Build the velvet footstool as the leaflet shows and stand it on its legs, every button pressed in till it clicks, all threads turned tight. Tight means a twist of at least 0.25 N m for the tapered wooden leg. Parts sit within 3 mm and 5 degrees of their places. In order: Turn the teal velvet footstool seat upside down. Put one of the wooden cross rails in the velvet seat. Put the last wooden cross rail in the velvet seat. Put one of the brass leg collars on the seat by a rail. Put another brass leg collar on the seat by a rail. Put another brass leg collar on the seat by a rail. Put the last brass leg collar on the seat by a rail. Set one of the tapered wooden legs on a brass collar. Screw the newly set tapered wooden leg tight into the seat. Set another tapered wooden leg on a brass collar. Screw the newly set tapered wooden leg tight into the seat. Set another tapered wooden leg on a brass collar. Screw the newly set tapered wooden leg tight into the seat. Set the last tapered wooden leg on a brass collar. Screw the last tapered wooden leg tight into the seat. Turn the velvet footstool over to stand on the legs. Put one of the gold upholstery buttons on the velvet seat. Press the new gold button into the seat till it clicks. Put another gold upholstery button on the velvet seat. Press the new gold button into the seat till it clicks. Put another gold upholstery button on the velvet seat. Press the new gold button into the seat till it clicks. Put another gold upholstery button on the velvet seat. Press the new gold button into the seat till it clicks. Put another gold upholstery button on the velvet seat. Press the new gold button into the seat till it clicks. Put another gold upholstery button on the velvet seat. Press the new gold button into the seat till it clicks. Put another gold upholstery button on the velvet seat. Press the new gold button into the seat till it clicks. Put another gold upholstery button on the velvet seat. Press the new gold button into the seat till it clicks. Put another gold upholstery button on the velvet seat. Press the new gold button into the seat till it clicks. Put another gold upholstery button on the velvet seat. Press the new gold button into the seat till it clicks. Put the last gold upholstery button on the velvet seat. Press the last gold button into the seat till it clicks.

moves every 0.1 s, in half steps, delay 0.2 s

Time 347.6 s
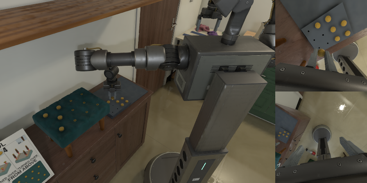C540 R614601526500600500599500515110e674516495 L470708479500600501599500514022e450608430

L442404466
L446408462
L444424452e522444444
L441442442e524452446
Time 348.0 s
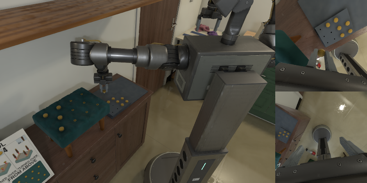C540 R614601526500600500599500515110e674516495 L458689473500600500599500514022e451593419

L436468427
L436488413
L443498403
L450498398
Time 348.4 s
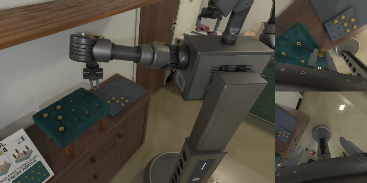C540 R614601526500600500599500515110e674515495 L446676461500600500599500514022e456581407

L460498393
L469498389
L477500388
L485500389e537484450
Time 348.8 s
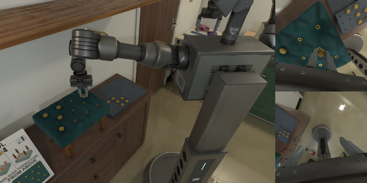C540 R613601526500600500599500515110e674515495 L435676441500600500599500514022e463573397

L492502392e535490452
L497506399e532494459
L501512425
L502516457
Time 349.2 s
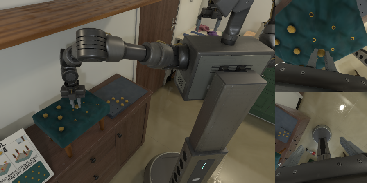C540 R614601526500600500599500515110e674515495 L432676418500600501599500514022e471569386

L502512484498500500500
hold
hold
hold
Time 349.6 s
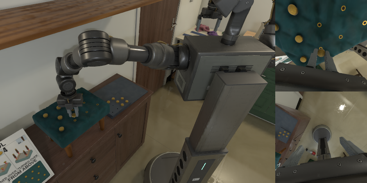C540 R614601526500600500599500515110e674516495 L432679407500600500599500514022e474570382

hold
hold
L500500498
L499502496
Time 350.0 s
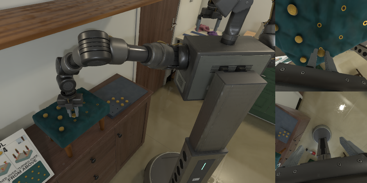C540 R614601526500600500599500515110e674516495 L432679407500600500599500514022e473570383

L501504494
L501506496
L500508498
L500510500
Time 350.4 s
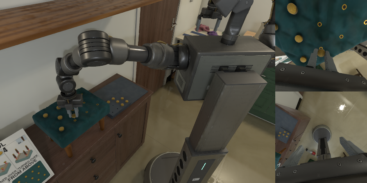C540 R613601526500600500599500515110e674516495 L432680407500600500599500514022e474570382

L500512500
L500512500
L500510500
L500510500
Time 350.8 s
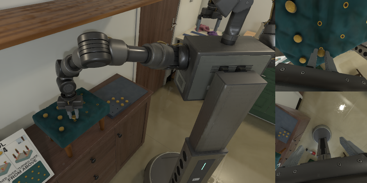C540 R614601526500600500599500515110e674516495 L432682406500600500599500514022e473571382

L502510500
L502512500
L502510500
L500506500
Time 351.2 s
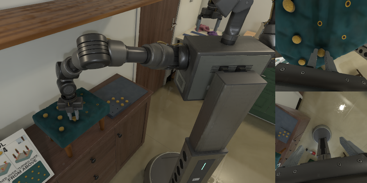C540 R614601526500600500599500515110e674516495 L432684406500600500599500514022e472572383

L500502500
hold
hold
L500500500500500500510
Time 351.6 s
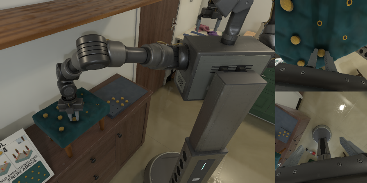C540 R613601526500600500599500515110e674516495 L432686406500600500599500514022e472573383

L500500500500500500507
hold
hold
L502498500
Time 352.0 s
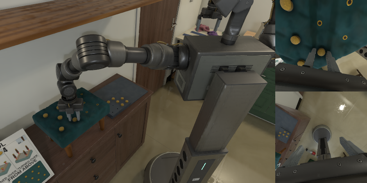C540 R614601526500600500599500515110e674516495 L432686406500600500599500514029e472573383

L502488500
L500482500
L500484500
hold
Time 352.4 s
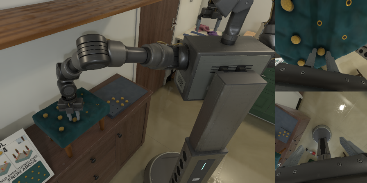C540 R613601526500600500599500515110e674516495 L432684406500600500599500514029e472573383

hold
L500500500500500500484
hold
hold
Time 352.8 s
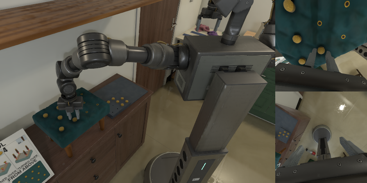C540 R614601526500600500599500515110e674516495 L432683406500600500599500514029e473572383

hold
L500500500
L500506500
L500512500
L500518500
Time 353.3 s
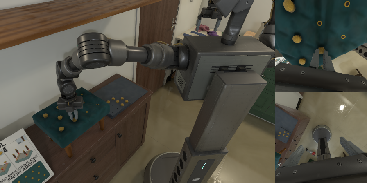C540 R614601526500600500599500515110e674516495 L432683406500600500599500514013e473572383

L500522500
L502526500
L500530500
L500530500
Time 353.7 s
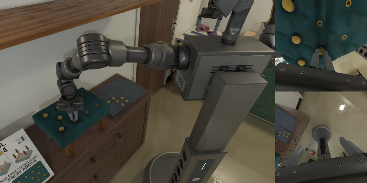C540 R614601526500600500599500515110e674516495 L432684406499600500599501514013e472573383

hold
hold
L500512500
L500496502
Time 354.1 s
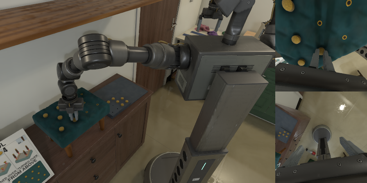C540 R615601526500600500599500515110e674516495 L432685406498600500599502514013e472573383

L505482505
L512470512500500500524
L533466529500500500500
L552472553
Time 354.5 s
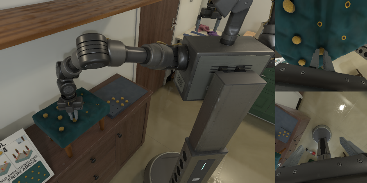C540 R613601526500600500599500515110e674516495 L432683407500600500599500514013e472572383

L565486571
L567498581
L566504587e481512519
L562506588
